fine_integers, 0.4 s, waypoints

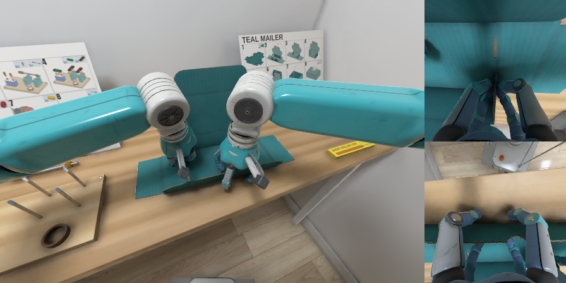R 388 -51 842, 5 3 -100, 48 88 5, 58, tips 0 -38 123, 36 0 123, 0 33 123, -35 0 123. L 442 86 844, 29 1 -96, -85 47 -25, 1, tips 0 8 120, 6 0 123, 0 -6 122, -9 0 122. Base. Head 1 43. Camera 156 1 1170, 73 1 -68, 1 -100 0
38756,-5089,84151,7649,30039,696,5762,0,-3813,12311,3588,0,12313,0,3290,12337,-3500,0,12285,44152,8628,84369,-14814,24655,-2074,94,0,808,12009,576,0,12264,0,-626,12229,-850,0,12187,0,0,0,139,7547

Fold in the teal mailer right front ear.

38807,-4912,87297,7660,30062,699,6694,0,-4036,12301,4077,0,12292,0,4055,12305,-4096,0,12278,44334,8741,83194,-14838,24734,-1996,0,0,269,11727,-1017,0,11280,0,883,11325,647,0,11386,4,0,-1,124,7541
